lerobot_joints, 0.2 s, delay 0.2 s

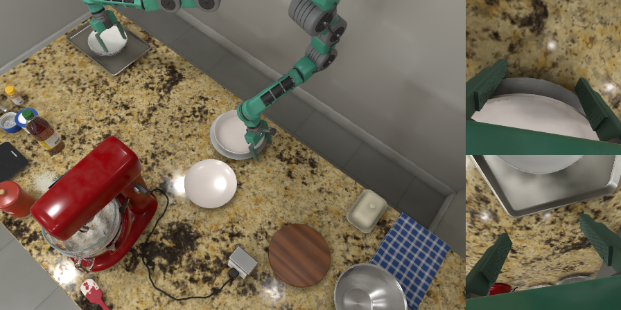R joints 66 -15 77 23 54 -127 74, 208 -605 141, 3 32 -95, -100 8 0, 104. L joints -18 -44 21 102 124 104 79, 207 269 26, 1 42 -91, 100 -1 0, 104. Torso joints 567. Base. Camera 939 534 1439, -39 -23 -89, -58 82 5
{"right_j1.pos": 65.9, "right_j2.pos": -14.9, "right_j3.pos": 76.7, "right_j4.pos": 23.3, "right_j5.pos": 54.4, "right_j6.pos": -126.9, "right_j7.pos": 74.4, "right_grip.pos": 100, "left_j1.pos": -18.5, "left_j2.pos": -44.3, "left_j3.pos": 20.5, "left_j4.pos": 101.8, "left_j5.pos": 123.6, "left_j6.pos": 104.4, "left_j7.pos": 78.5, "left_grip.pos": 100, "t1.pos": 567.4, "forward.pos": 0.0, "left.pos": 0.0, "turn_left.pos": 0.0}

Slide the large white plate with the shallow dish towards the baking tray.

{"right_j1.pos": 66.0, "right_j2.pos": -14.7, "right_j3.pos": 76.7, "right_j4.pos": 23.2, "right_j5.pos": 54.5, "right_j6.pos": -127.0, "right_j7.pos": 74.4, "right_grip.pos": 100, "left_j1.pos": -39.7, "left_j2.pos": -36.2, "left_j3.pos": 21.6, "left_j4.pos": 95.7, "left_j5.pos": 123.6, "left_j6.pos": 117.7, "left_j7.pos": 90.0, "left_grip.pos": 100, "t1.pos": 567.2, "forward.pos": 0.0, "left.pos": -0.1, "turn_left.pos": 0.0}
